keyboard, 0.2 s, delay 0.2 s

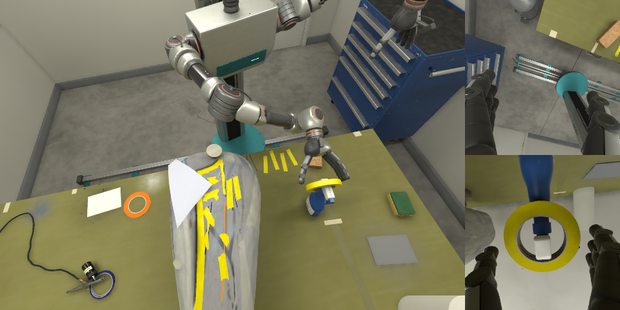R 269 750 355, 7 28 -96, 100 0 7, 126, tips 0 -76 145, 23 74 147, 0 74 146, -23 74 147. L 558 561 799, 0 100 0, -90 0 -44, 126, tips 0 76 145, 23 -74 147, 0 -74 147, -23 -74 147. Base. Camera 952, -6 85 53, 100 7 0

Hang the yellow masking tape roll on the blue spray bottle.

R> r35 w11
